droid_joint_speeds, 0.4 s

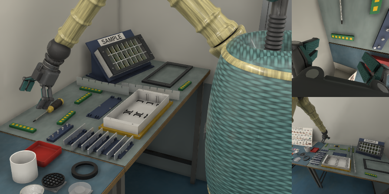R joints 137 2 -6 99 57 -19 -117, 880 -254 136, 46 19 -87, -79 53 -30, 112. Torso joints 593. Base. Camera 185 1009 790, 17 -89 -42, -98 -20 2

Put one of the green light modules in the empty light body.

[-0.07, -0.18, -0.42, -0.13, -0.67, -0.66, 0.06, 0.00, 0.001, 0.000, 0.000, 0.000]
